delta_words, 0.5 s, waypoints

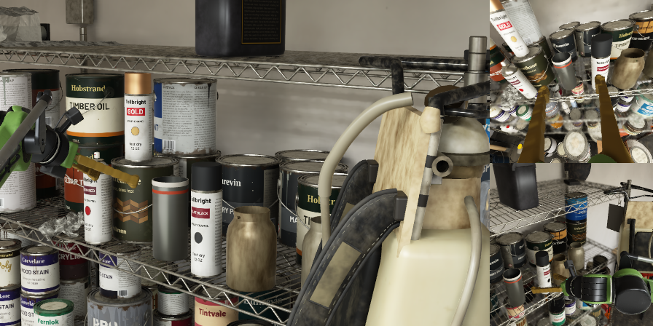R -259 302 1608, 54 43 72, 80 1 -60, 96. Camera 1990, 0 17 99, 100 -1 0

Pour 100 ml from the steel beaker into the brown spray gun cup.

R right 3 down 40 away 59 tipnear 14 cw 2 tipleft 10
